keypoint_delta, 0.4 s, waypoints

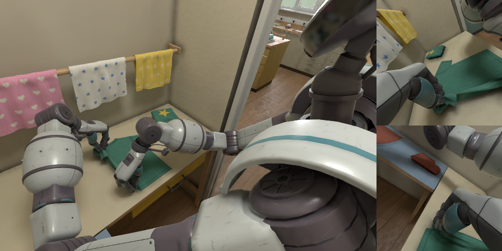R -150 685 448, 5 100 4, -70 6 -71, 0, tips 22 50 154, 30 65 155, 4 57 153. L -321 635 603, 1 100 3, -50 3 -87, 0, tips 23 -49 154, 31 -66 155, 11 -63 156. Base. Camera 1526, 7 61 79, 99 -12 0

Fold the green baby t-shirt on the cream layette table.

R501499501498501498498501498t505539481i498473487m503491495 L498500498502500502502499502t504458480i497526487m496516491 B500500500
